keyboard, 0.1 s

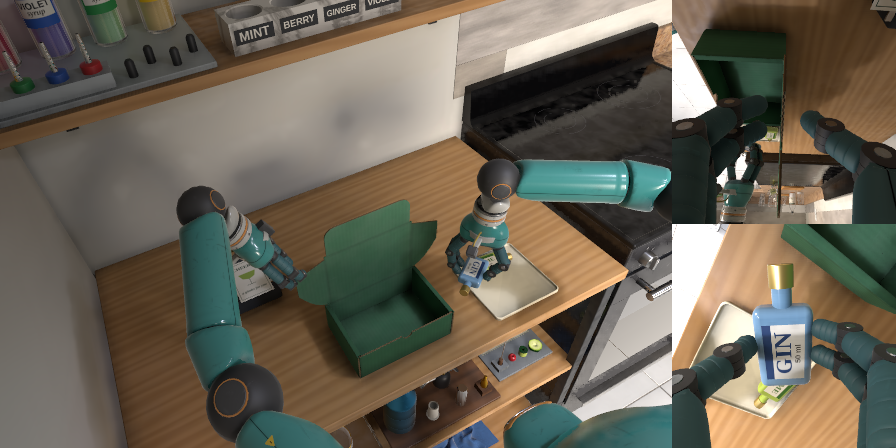R 217 803 700, -8 100 0, -88 -7 47, 41, tips 0 -29 145, 12 29 146, -12 29 146. L -141 699 635, 45 86 22, -44 0 90, 26, tips 0 22 146, 12 -21 147, -12 -21 147. Base. Camera 1799, -6 68 73, 100 8 0

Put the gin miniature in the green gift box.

R> a15 r3 s6 i1 q6 x15
